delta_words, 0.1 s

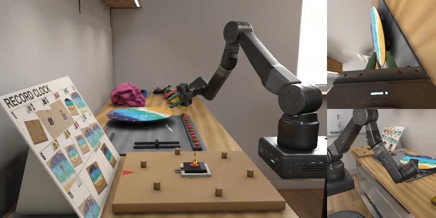R 37 265 1515, -72 31 -62, 23 95 21, 28. Base. Camera 344, 0 19 98, 100 0 0

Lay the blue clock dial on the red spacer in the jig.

R left 9 down 13 near 4 tipnear 1 B500500500
